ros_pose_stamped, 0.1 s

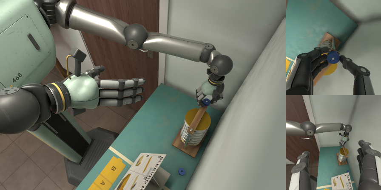R 472 1 646, 35 82 -45, 93 -33 12, 126, tips 0 -75 145, 23 74 147, 0 74 147, -23 74 147. L 743 272 279, 1 -1 -100, 97 26 1, 31, tips 0 24 145, 23 -20 146, 0 -24 147, -23 -21 146. Base. Camera 657 -249 988, -25 53 -81, 94 35 -6
right_pose: {position: {x: 0.4716, y: 0.0006, z: 0.6465}, orientation: {x: -0.676, y: -0.517, z: -0.458, w: 0.258}}
right_gripper: {position: 0.1261}
right_thumb: {thumb_x: 0.0000, thumb_y: -0.0753, thumb_z: 0.1451}
right_index: {index_x: 0.0230, index_y: 0.0736, index_z: 0.1467}
right_middle: {middle_x: 0.0000, middle_y: 0.0736, middle_z: 0.1467}
right_ring: {ring_x: -0.0230, ring_y: 0.0736, ring_z: 0.1467}
left_pose: {position: {x: 0.7435, y: 0.2719, z: 0.2785}, orientation: {x: 0.609, y: 0.793, z: -0.001, w: 0.007}}
left_gripper: {position: 0.0306}
left_thumb: {thumb_x: 0.0000, thumb_y: 0.0245, thumb_z: 0.1450}
left_index: {index_x: 0.0230, index_y: -0.0203, index_z: 0.1459}
left_middle: {middle_x: 0.0000, middle_y: -0.0238, middle_z: 0.1467}
left_ring: {ring_x: -0.0230, ring_y: -0.0205, ring_z: 0.1460}
base: {forward: 0.0000, left: 0.0000, turn_left: 0.000}

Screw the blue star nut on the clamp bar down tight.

right_pose: {position: {x: 0.4714, y: 0.0005, z: 0.6466}, orientation: {x: -0.676, y: -0.517, z: -0.459, w: 0.257}}
left_pose: {position: {x: 0.7428, y: 0.2726, z: 0.2783}, orientation: {x: 0.608, y: 0.794, z: -0.001, w: 0.006}}
left_gripper: {position: 0.0139}
left_thumb: {thumb_x: 0.0000, thumb_y: -0.0026, thumb_z: 0.1330}
left_index: {index_x: 0.0230, index_y: -0.0091, index_z: 0.1418}
left_middle: {middle_x: 0.0000, middle_y: -0.0074, middle_z: 0.1413}
left_ring: {ring_x: -0.0230, ring_y: -0.0093, ring_z: 0.1420}
base: {forward: 0.0001, left: 0.0000, turn_left: 0.000}
